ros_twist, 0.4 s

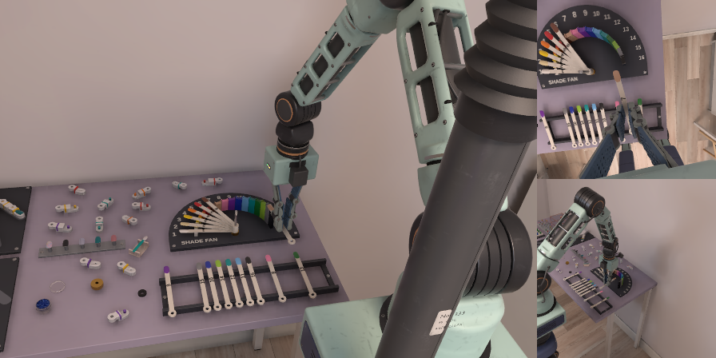R 476 70 892, -1 0 -100, 13 -99 0, 9. Base. Camera -345 382 1626, 77 -25 -58, -25 -96 9

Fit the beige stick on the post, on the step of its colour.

twist: {linear: {x: 0.223, y: 0.162, z: -0.001}, angular: {x: 0.01, y: 0.00, z: 0.31}}
gripper: {position: 0.000}
cmd_vel: {linear: {x: 0.000, y: 0.000}, angular: {z: 0.000}}
